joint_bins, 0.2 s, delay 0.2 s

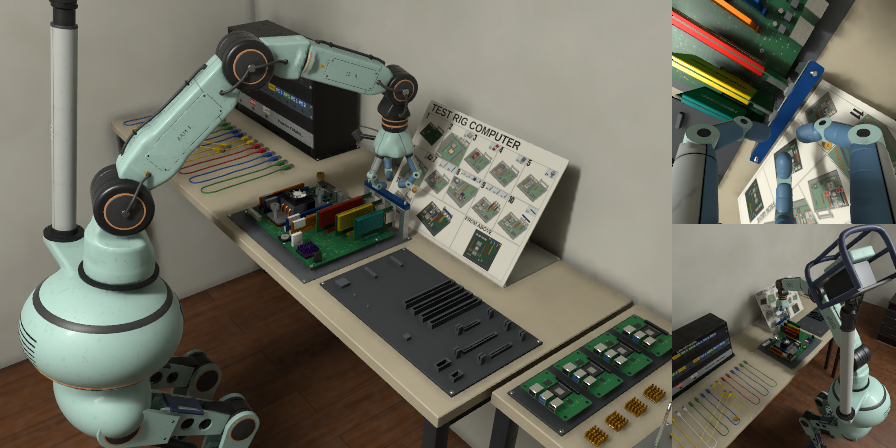R joints 16 31 70 4 69 -17, 556 -152 110, 0 1 -100, 100 1 0, 32, tips 0 -25 133, 20 12 132, -20 12 132. Torso joints 156. Base. Camera -409 -1246 891, 50 69 -52, 81 -59 0

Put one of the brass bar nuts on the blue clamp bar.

128 128 128 128 128 128 57 128 128 128 129 128 129 128 128 128 128 128 128 128
